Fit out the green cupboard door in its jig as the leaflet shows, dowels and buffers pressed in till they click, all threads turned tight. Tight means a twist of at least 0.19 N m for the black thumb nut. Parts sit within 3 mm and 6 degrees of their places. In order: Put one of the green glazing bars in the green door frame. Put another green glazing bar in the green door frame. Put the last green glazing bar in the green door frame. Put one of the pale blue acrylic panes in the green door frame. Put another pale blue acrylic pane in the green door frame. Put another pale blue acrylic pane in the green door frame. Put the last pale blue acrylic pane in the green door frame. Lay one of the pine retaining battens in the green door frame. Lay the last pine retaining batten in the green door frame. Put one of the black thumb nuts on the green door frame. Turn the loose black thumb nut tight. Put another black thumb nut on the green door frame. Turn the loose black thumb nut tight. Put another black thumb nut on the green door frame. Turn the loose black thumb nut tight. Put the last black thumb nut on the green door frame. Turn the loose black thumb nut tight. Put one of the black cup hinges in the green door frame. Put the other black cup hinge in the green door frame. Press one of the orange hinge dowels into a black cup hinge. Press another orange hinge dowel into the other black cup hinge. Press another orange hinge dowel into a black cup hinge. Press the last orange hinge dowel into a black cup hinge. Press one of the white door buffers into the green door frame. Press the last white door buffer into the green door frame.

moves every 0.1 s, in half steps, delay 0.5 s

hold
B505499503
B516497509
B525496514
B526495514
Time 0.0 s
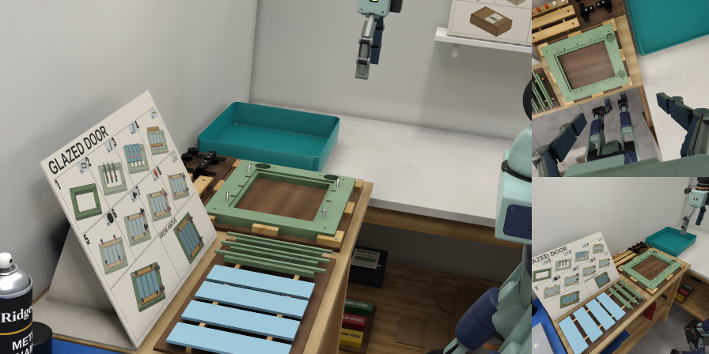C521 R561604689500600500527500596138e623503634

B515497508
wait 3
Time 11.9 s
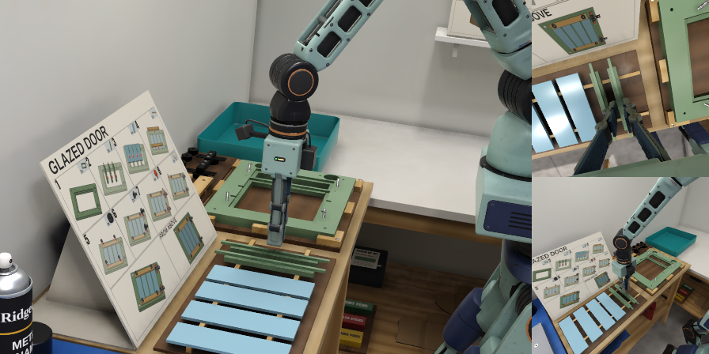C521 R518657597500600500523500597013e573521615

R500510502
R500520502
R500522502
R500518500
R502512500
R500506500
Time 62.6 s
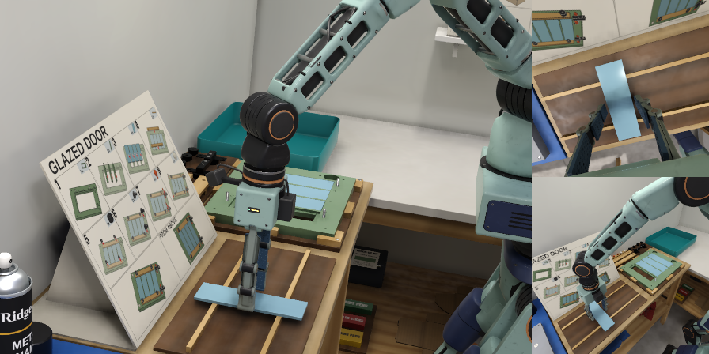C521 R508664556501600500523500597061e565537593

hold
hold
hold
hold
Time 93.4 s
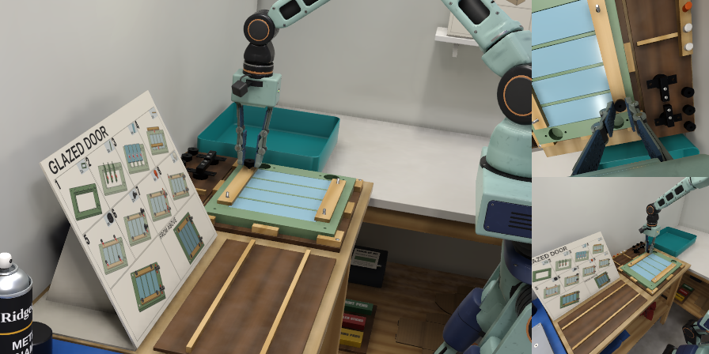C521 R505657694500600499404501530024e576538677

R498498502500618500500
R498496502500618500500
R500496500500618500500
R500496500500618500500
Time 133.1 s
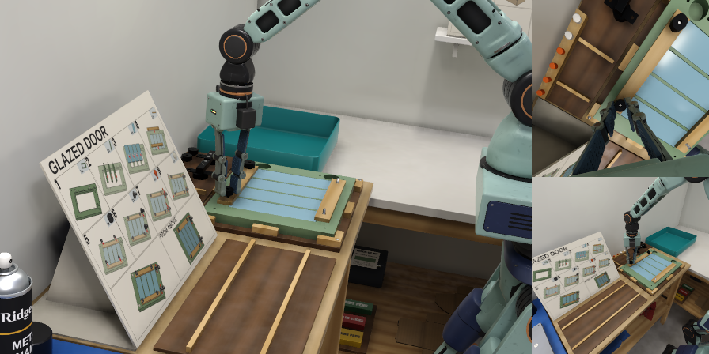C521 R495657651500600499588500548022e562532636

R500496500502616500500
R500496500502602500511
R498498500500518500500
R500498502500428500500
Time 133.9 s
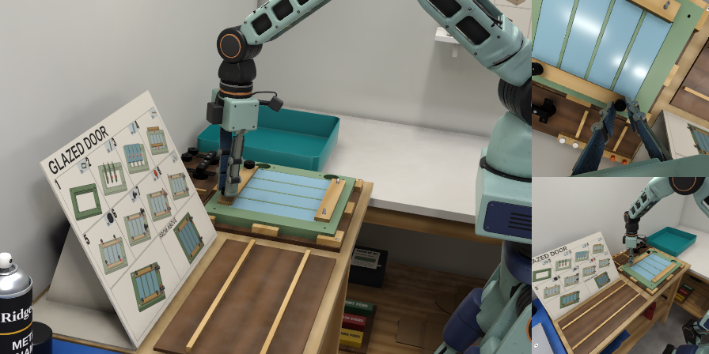C521 R495657651500600499542499409027e558536619

R500500500500382500500
R502500500500382498500
R500500500500384500500
R500500500498384500500
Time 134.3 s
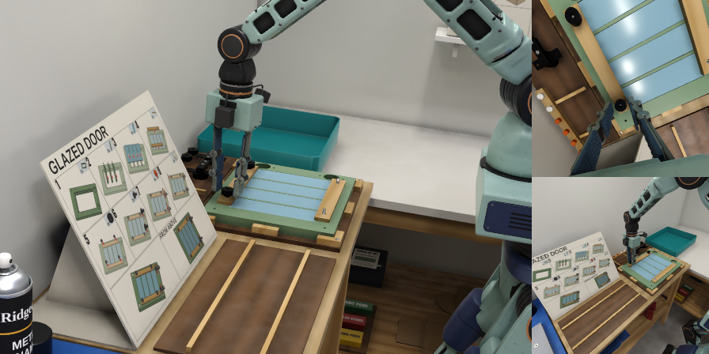C521 R495657651500600500595500468034e560534625

R500500500498384500500
R500500502500384500500
R500502500500384500500
R500502500500384500500
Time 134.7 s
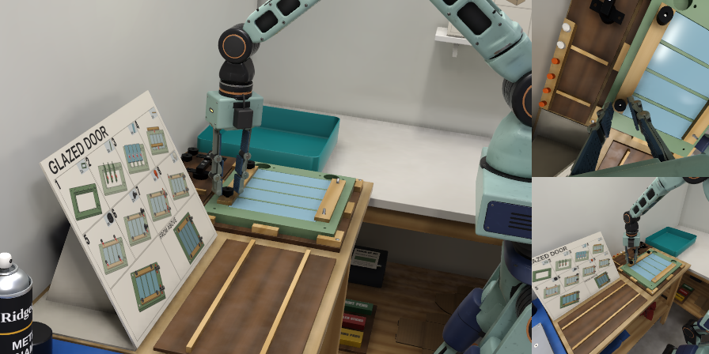C521 R495657651501600500584499555034e561532634

R500500500500384500500
R502500500500384500500
R500500500500384500500
R500502500500382500500
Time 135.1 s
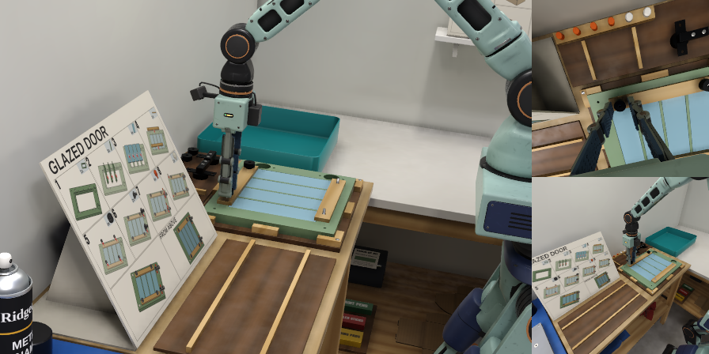C521 R495657651500600500510500600034e563532642

R500502500500384500500
R502500500500382500500
R500500500500384500500e507516544
R500500500500382500500
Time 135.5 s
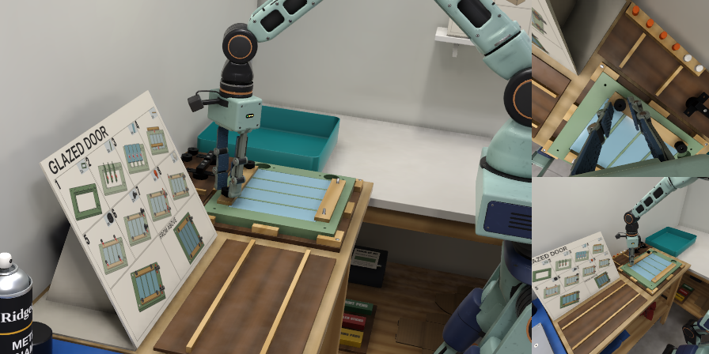C521 R495657651500600500429500570034e564533650

R500500500500384500500
R500502498500384500500
R500502500500384500500
R500500500500392500500
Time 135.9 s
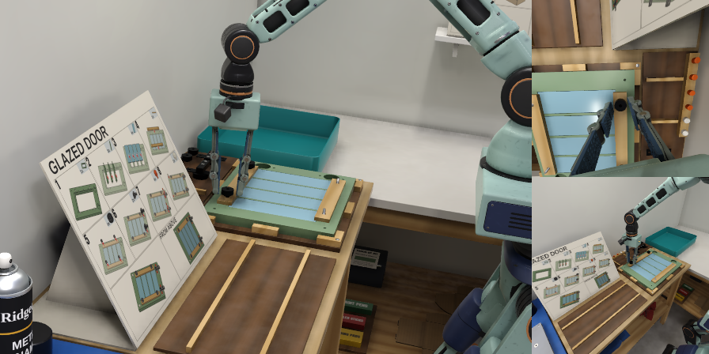C521 R495657651500600500401500488033e566535658

R502500500500434500500
R500500500500476500500
hold
hold
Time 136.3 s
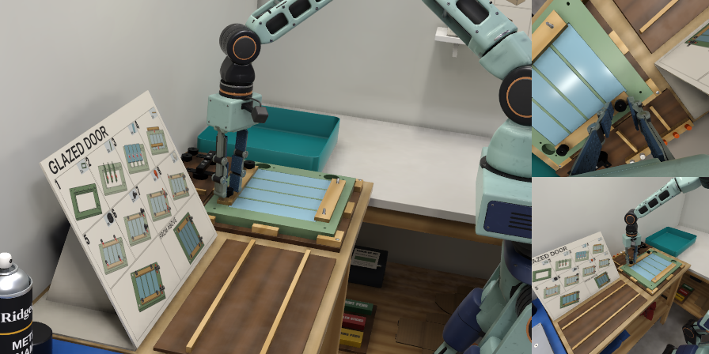C521 R495657651500600500447500415034e567539667

R500500500500550500484
R500500500500600500500
R500500500500618500500
R500500500500618500500
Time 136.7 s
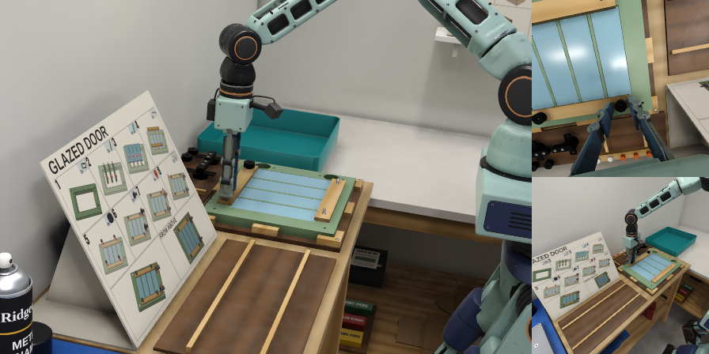C521 R495657651500600500486500401034e568542671

R500500502500618500500
R500500502500616500500
R500500502500616500493
R500498502502616500504
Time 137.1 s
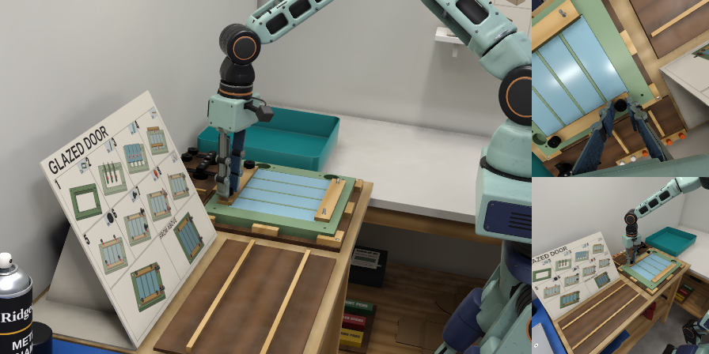C521 R495657651500600500441500419024e567540668

R500498502502618500500
R500498502502618500500
R500498502500616498500
R500498502500618498500
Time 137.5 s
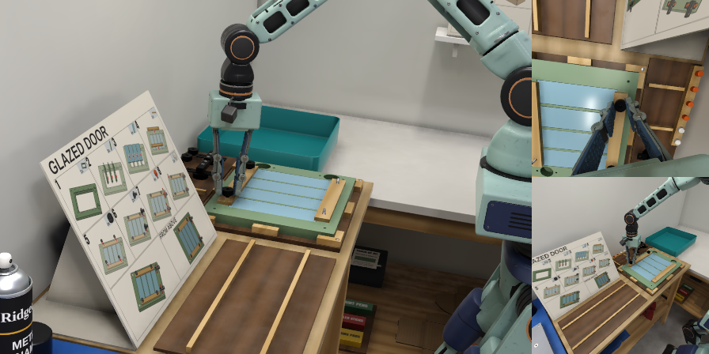C521 R495657651500600499400500495023e566536660

R500498502502618500500
R500498502502616500500
R500498502500616500500
R500498502502616500500
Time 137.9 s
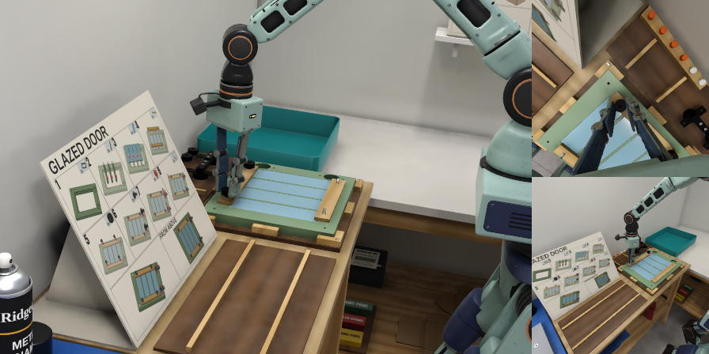C521 R495657651500600499433501574023e564533652

R500498500502616500500e495500468
R500498500500616500500
R500498500500616500500
R500496500500616500500
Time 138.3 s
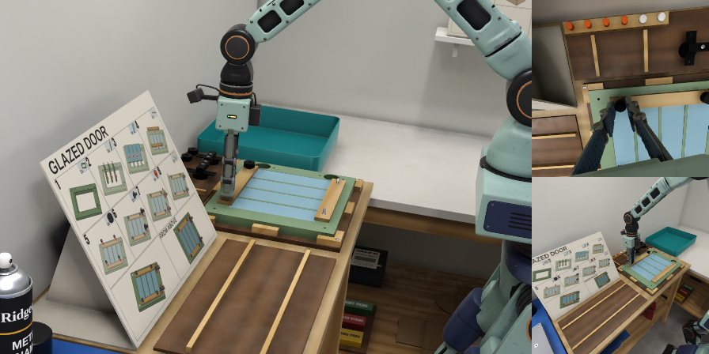C521 R495657651500600499517501599023e563532643

R500496500500616500500
R500496500500616500500
R500496500502616498500
R500496500500616498500
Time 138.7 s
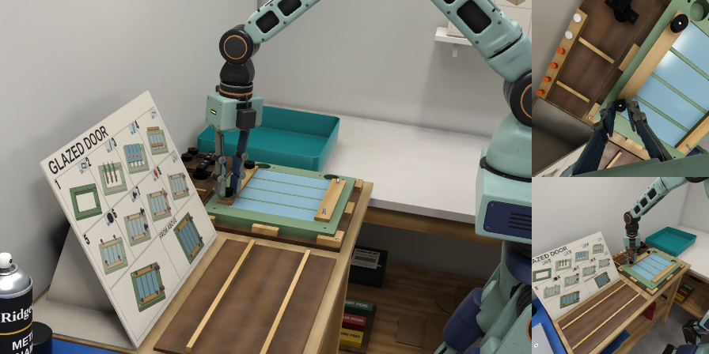C521 R495657651500600499587500549023e562532636

R500496500500618500500
R498496500500600500510
R498496500502518500500
R500498500502430500500
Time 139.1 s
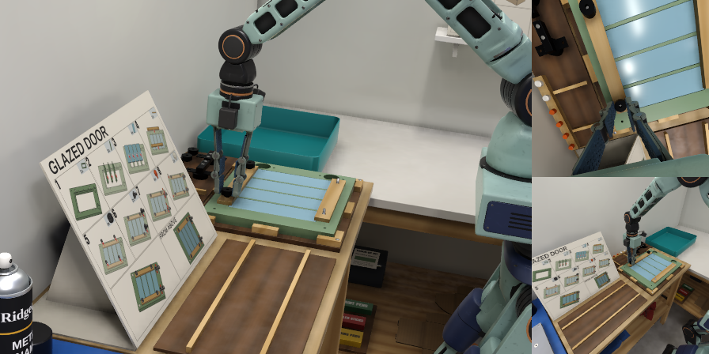C521 R495658651500600499593500463023e560533628

R502502502500388500500
R502502502500382500500
R502502500500384500500
R500500498500382500500
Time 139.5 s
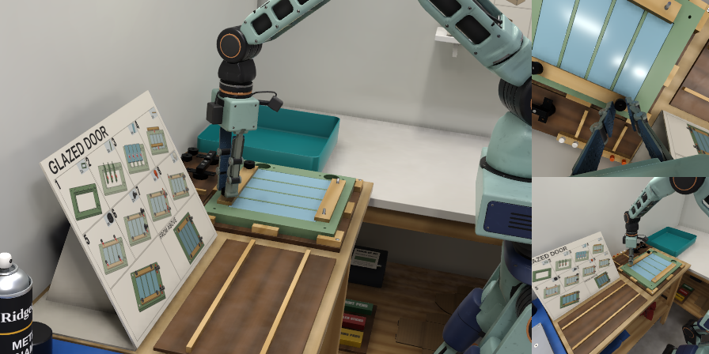C521 R494657651500600499543499410030e558535620

R500500500500382498500
R500500500500382500500
R500500500500384500500
R502500500500384500500
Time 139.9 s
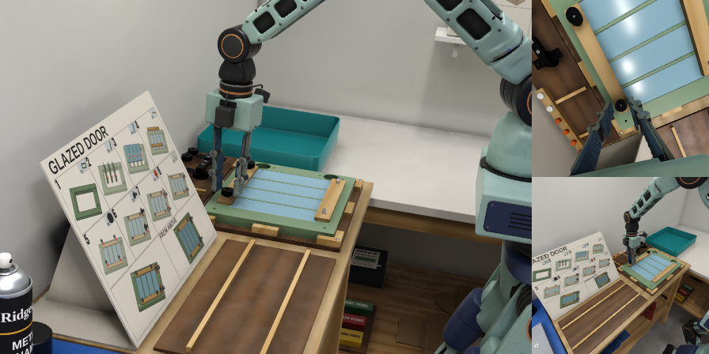C521 R495657651500600500595500469034e560533626

R500500500500382500500
R500500500500384500500
R500500500500384498500
R500502500500384498500
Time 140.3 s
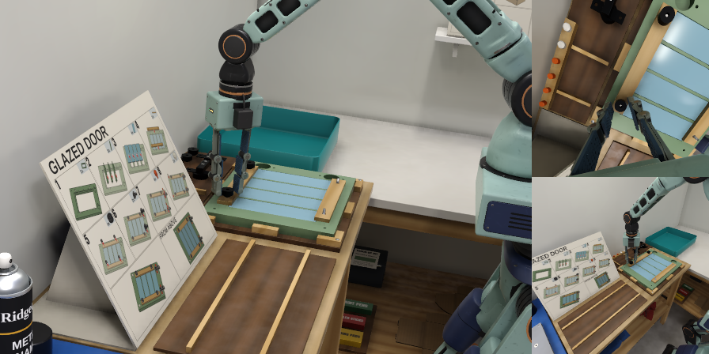C521 R495657651500600500583500555034e561532634

R500502500500382500500
R502500500498384500500
R502500500498382500500
R500502500500384500500
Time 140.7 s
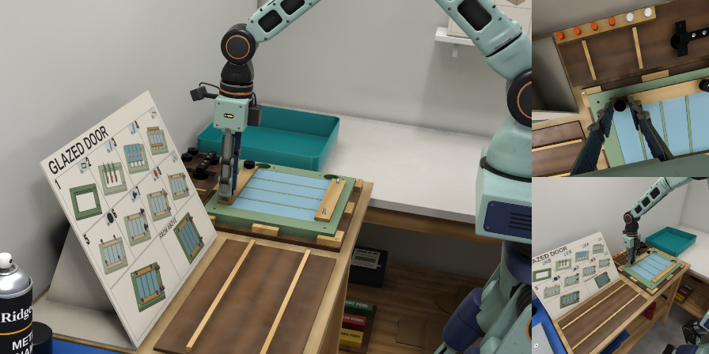C521 R495657651500600500510500600034e563532642

R500502500500384500500
R500500500500384500500
R500500502500384500500
R500500500500382500500
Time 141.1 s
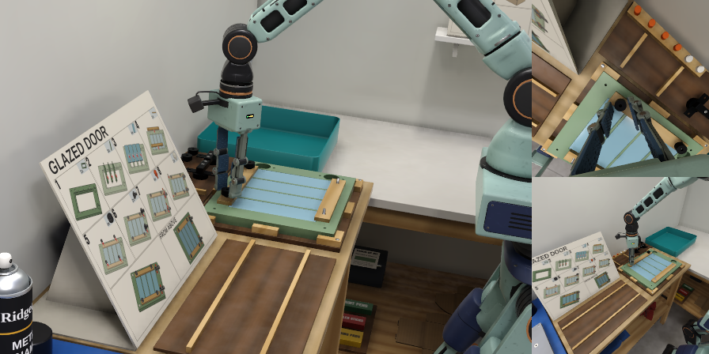C521 R495657651500600499428501570034e564533651

R500502500500382500500
R500502500500382500500
R500500500500382500500
R500500500498392500500
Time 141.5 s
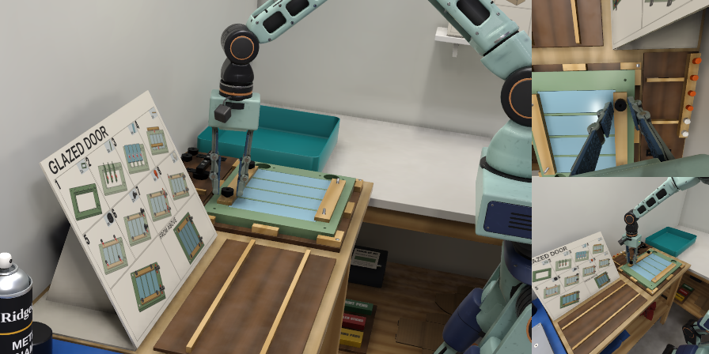C521 R495657651500600500401500488034e566536659

R502500500498434500500
R500500500500478500500
hold
hold
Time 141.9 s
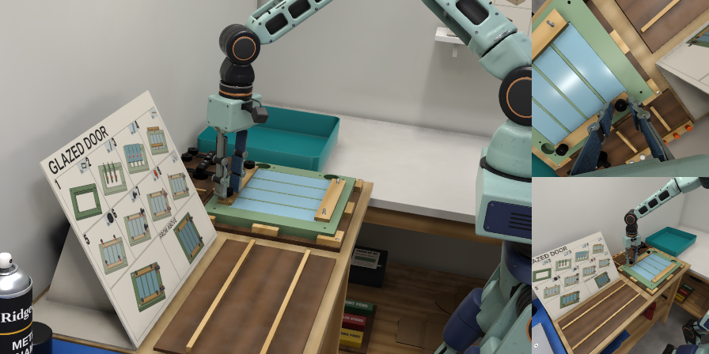C521 R495657651500600500448500415034e567539667

R500500500500550500484
R500500500500600500500
R500500500500616500500e496482472
R500500500500618500500
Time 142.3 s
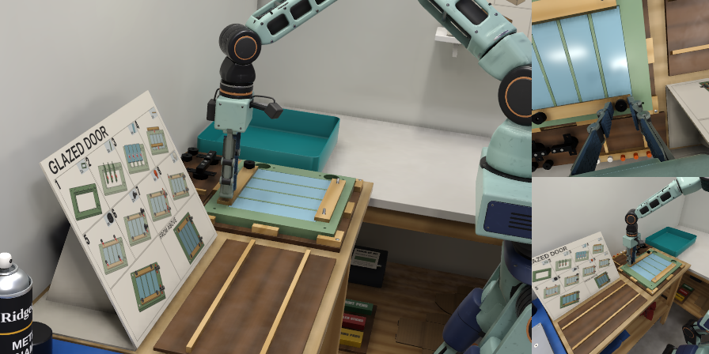C521 R495657651500600500486500401034e568542671

R500500502500618500500
R500500502502616500493
R500500502502618500500
R500498502500618500500
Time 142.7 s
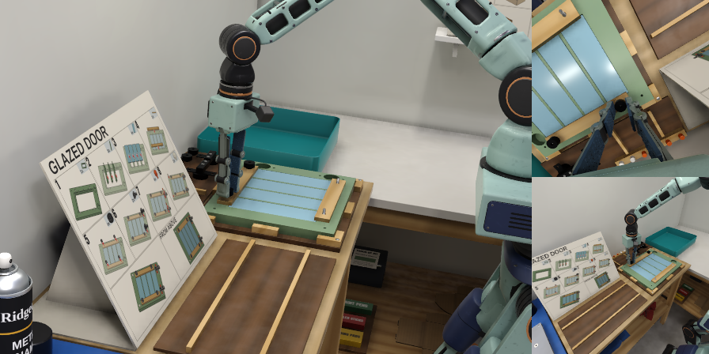C521 R495657651500600499442500419024e567540668

R500498502500618498500
R500498502502616498500
R500498502502618498500
R500498502502616498500
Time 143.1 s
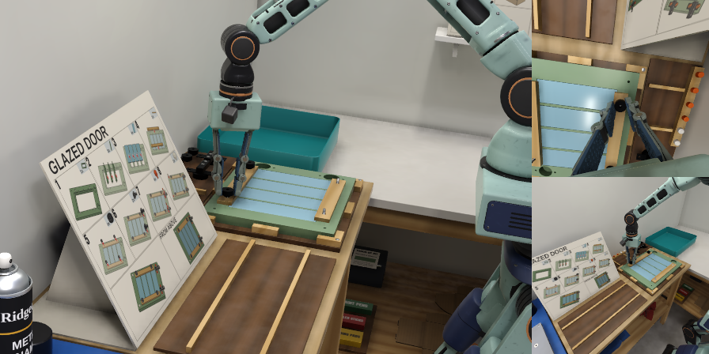C521 R495657651500600499400500494024e566536661

R500498502500616500500
R500498502500618500500
R500498502500618500500
R500498502500616498500
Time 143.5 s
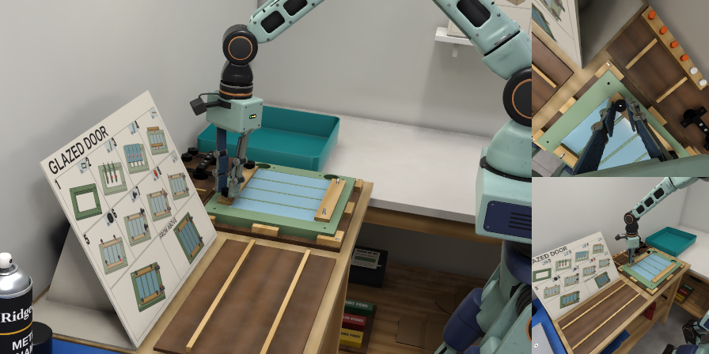C521 R495657651500600499434501575024e564534652

R500498500500616498500
R500498500500616500500
R500496500502616500500
R500496500502616500500
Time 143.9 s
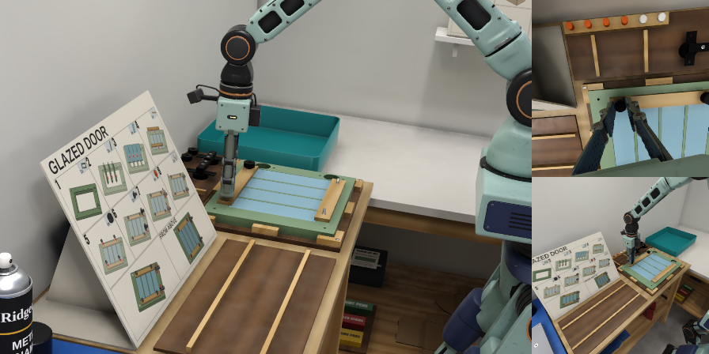C521 R495658651500600499517501599024e563532644

R500496500502618500500
R500496500502616500500
R500496500502618500500
R500496500500618500500
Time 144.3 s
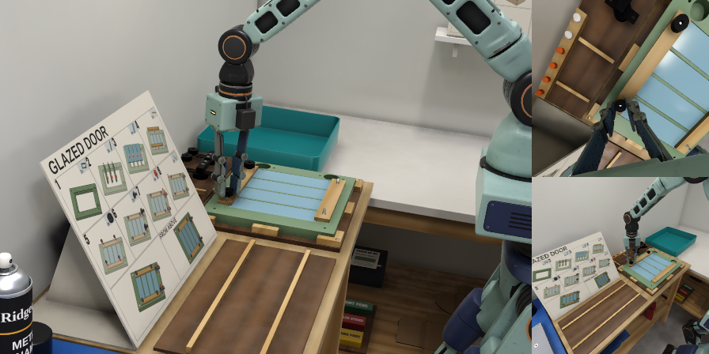C521 R495658651501600499587500550024e561532636

R498496500500616500500
R498496500500600500510
R498496500502518500500
R500498500502430498500
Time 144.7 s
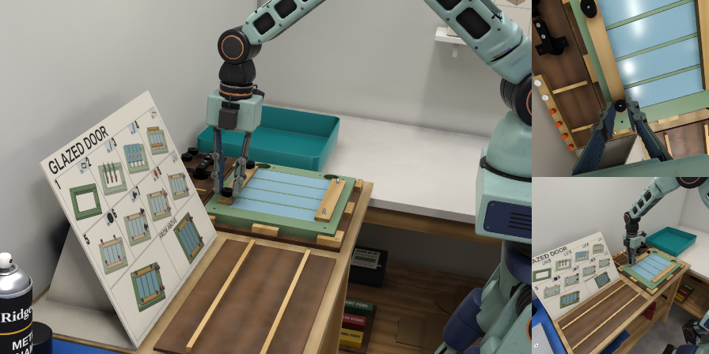C521 R495658651500600499593499463024e560533627

R502502500500390498500
R502502502500382500500
R502502502500382500500
R500500500500384500500
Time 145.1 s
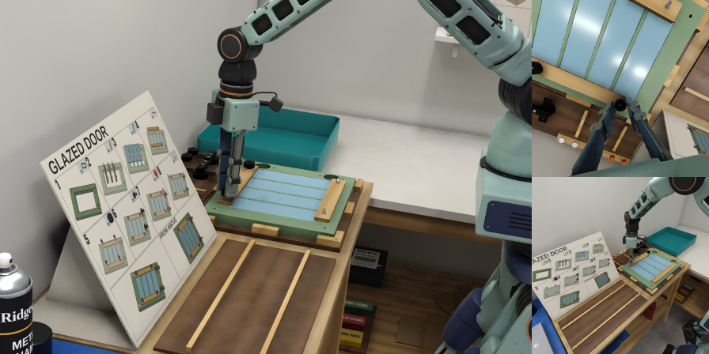C521 R495657651500600499543500410030e558536619

R500500500500384500500
R502500500500384500500
R500500500500384498500
R500500500500384498500
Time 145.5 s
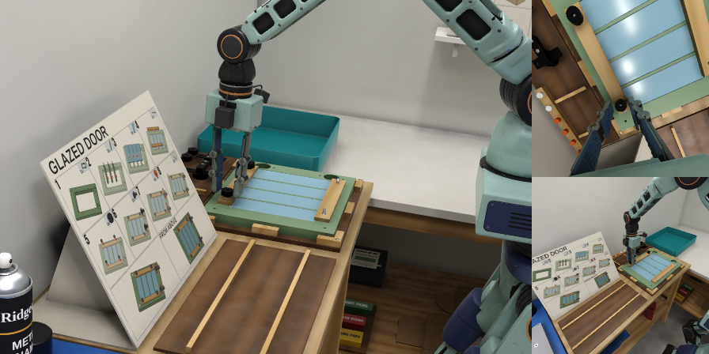C521 R495657651500600500595500469034e559534625

R500502500498384500500
R500500500498384500500
R500500500500384500500e509502545
R500500500500384500500
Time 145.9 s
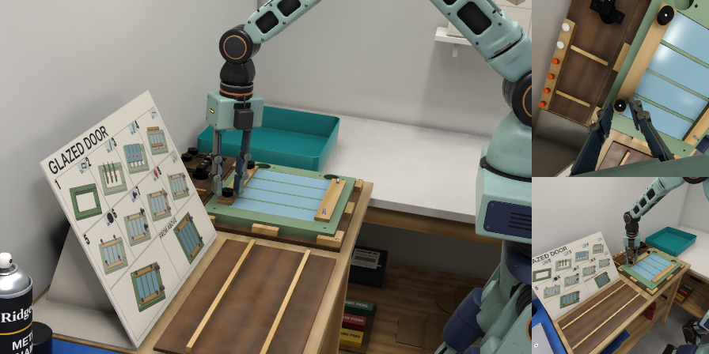C521 R495657651500600500584500555034e561532634

R502500500500382500500
R500502500500382500500
R500502500500384500500
R500500500500384500500
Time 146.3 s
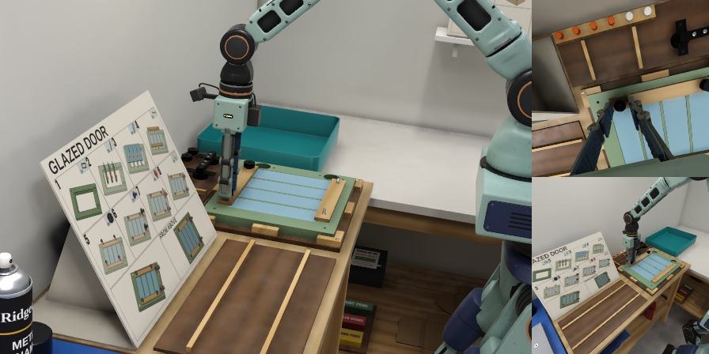C521 R495657651500600499510500599034e562532642

R500500500500382500500
R500502500500384498500
R500502500500384498500
R500500500498382500500
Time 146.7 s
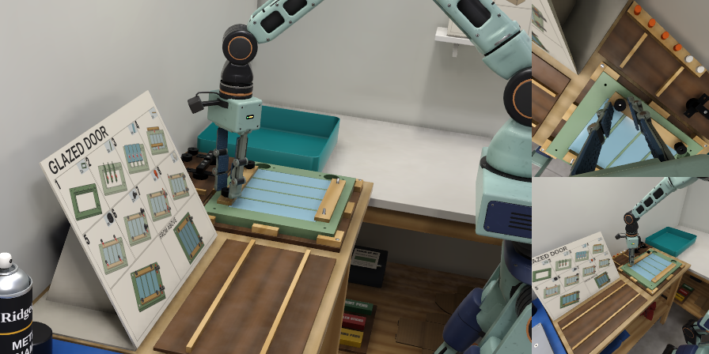C521 R495657651500600500428500570034e564533651

R502500500498384500500
R502500500500384500500
R502502498500382500500
R500500500498392500500
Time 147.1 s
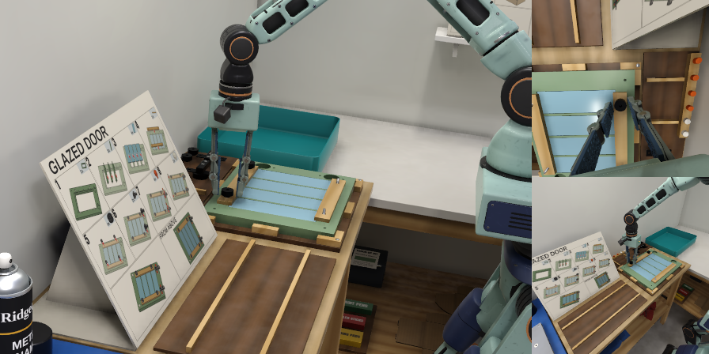C521 R495657651501600500401501488034e565536659

R500500502500434500500
R498500500500476500500
hold
hold
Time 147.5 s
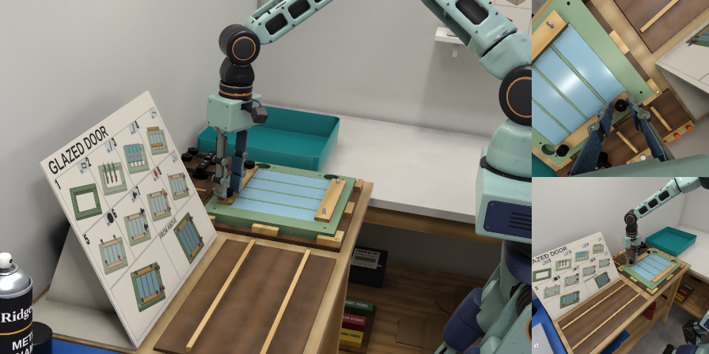C521 R495657651501600500447500415034e567540667

R500500500500550500484
R500500500500600500500
R500500500500618500500
R500498500500616500500
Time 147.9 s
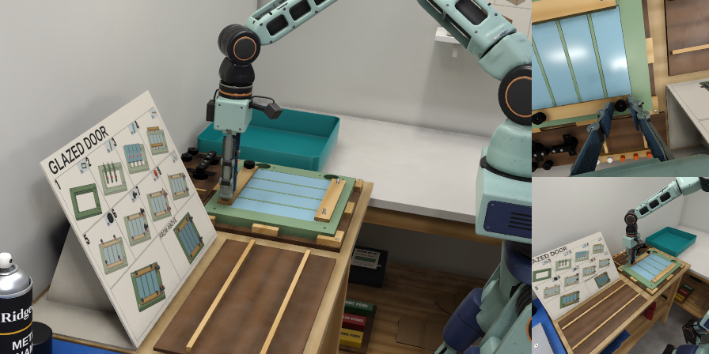C521 R495657651501600500486500401034e567543671

R500498502502618500500
R500498502502618500500
R500498502502616500495
R500498502502616500500
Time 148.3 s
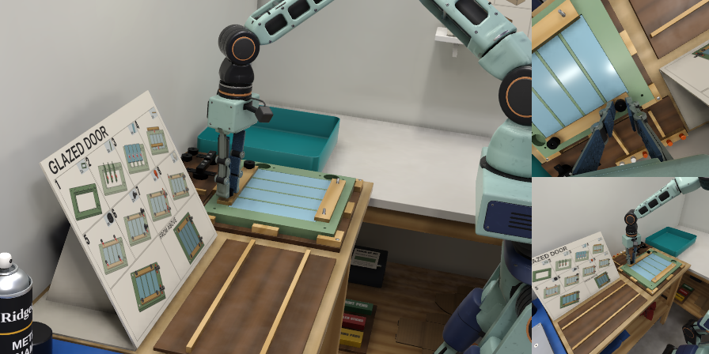C521 R495657651501600499442500419023e567541668

R500498502502618500500
R500498502502616500500
R500498502500618498500
R500498502500616498500e493494469
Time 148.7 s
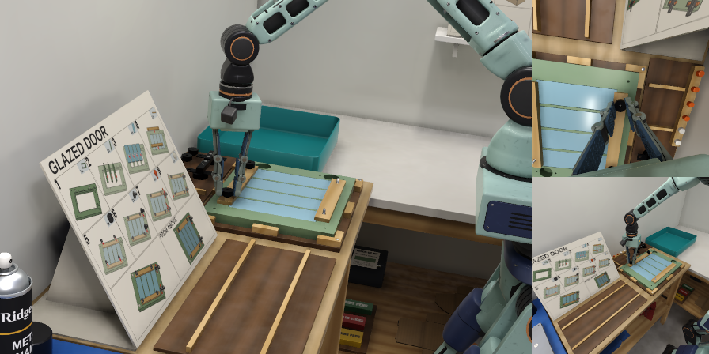C521 R495658651500600499400500495022e566536660

R500498502502618500500
R500498502502616500500
R500498502500616500500
R500498502500616498500
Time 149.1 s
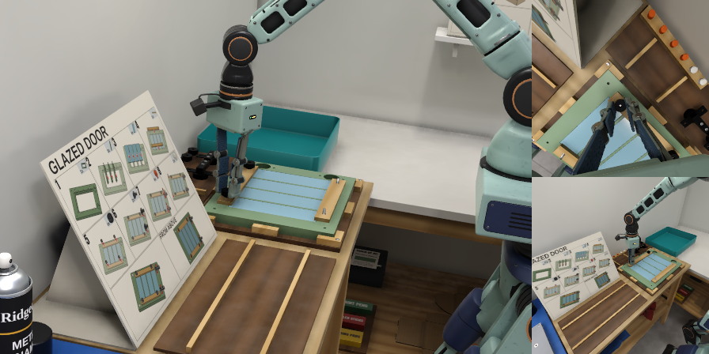C521 R495658651500600499433501574022e564534652

R500496500500616498500
R500496500502616500500
R500496500502618500500
R500496502502618500500
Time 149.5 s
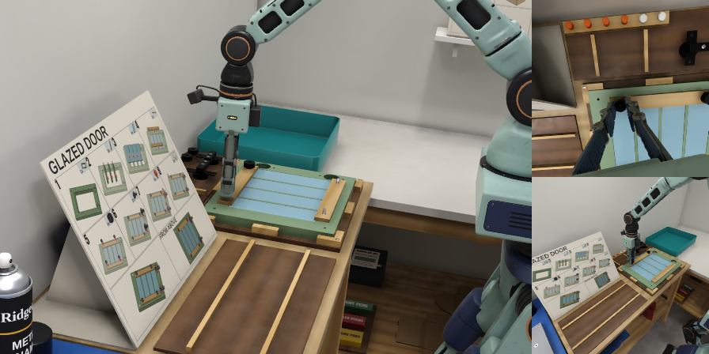C521 R495658651500600499517501599022e563532644

R500496500502616500500
R500496500502616500500
R500496500500618500500
R500496500500616500500
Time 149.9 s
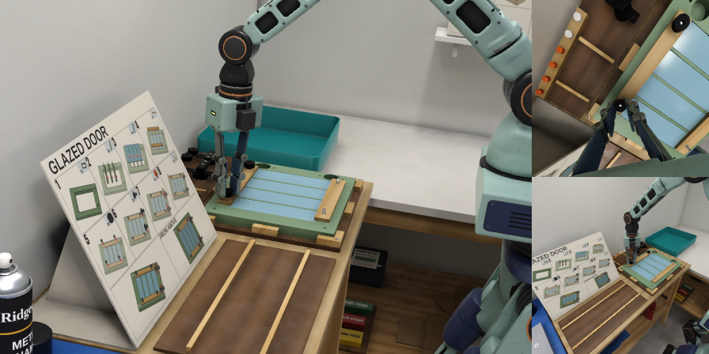C521 R495658651500600499587500549022e561532636

R500496500500616498500
R498496500500602498511
R498496500502522500500
R500498502502434500500
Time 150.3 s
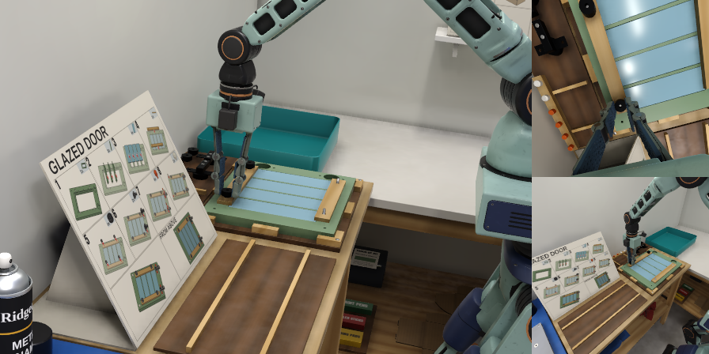C521 R495658651500600499593500462022e560533627

R504502501500396500500
R502502500500390500500
R502500498500390500500
R500500500500388500500
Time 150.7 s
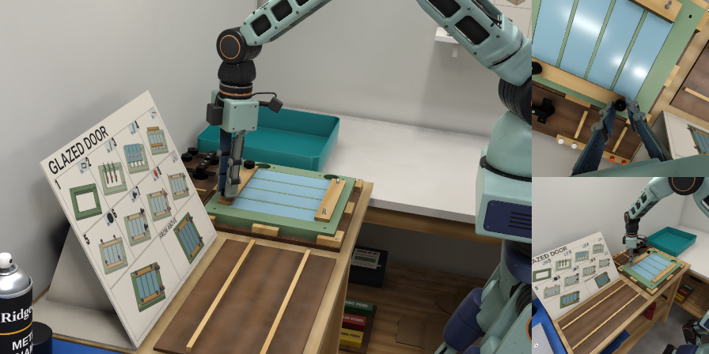C521 R494658651500600499543499410027e558536620

R500500502500388500500
R500500500500390500500
R500500498500388500500
R500500500500390500500
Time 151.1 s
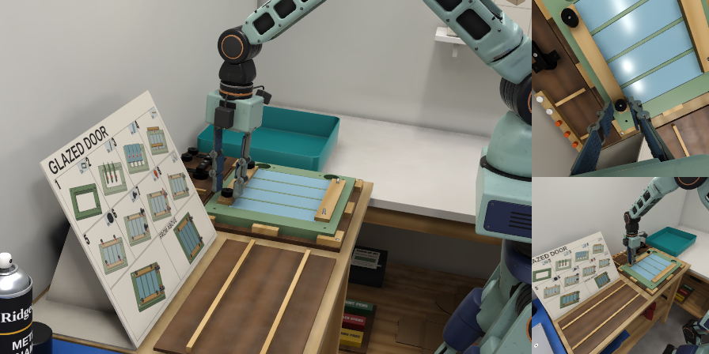C521 R495658651500600500593500464033e559534625

R500500500500390500500
R500500500500390500500
R500502500500390500500
R500502500500388498500e507506544
